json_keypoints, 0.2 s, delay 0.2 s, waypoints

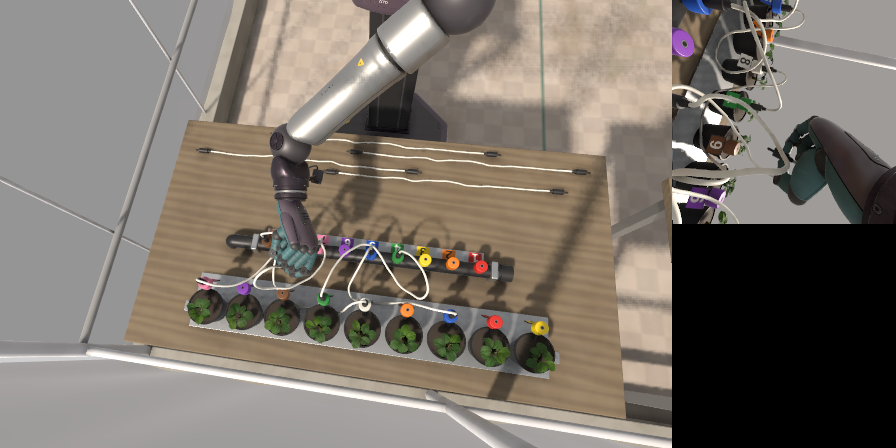R 743 -158 193, 76 -46 -46, 56 82 10, 0, tips 18 37 105, 19 57 107, 7 45 63, -10 44 55, -22 42 51. Base. Camera 865 16 909, -30 -11 -95, -15 99 -7
{"arm": {"points": [652.1, -102.4, 249.1, 737.1, -166.1, 192.3, 748.4, -149.8, 194.4], "thumb": [18.5, 36.5, 105.2], "index": [18.6, 56.9, 107.1], "middle": [6.6, 45.0, 62.6], "ring": [-10.4, 43.6, 55.4], "little": [-22.4, 42.2, 50.6]}, "base": [0.0, 0.0, 0.000]}

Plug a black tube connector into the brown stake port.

{"arm": {"points": [684.7, -116.8, 189.3, 776.9, -182.2, 147.8, 787.6, -164.9, 149.2], "thumb": [22.3, 64.5, 83.8], "index": [25.7, 29.2, 84.2], "middle": [6.6, 45.0, 62.3], "ring": [-10.6, 43.3, 54.8], "little": [-22.0, 42.1, 50.8]}, "base": [0.0, 0.0, -0.001]}
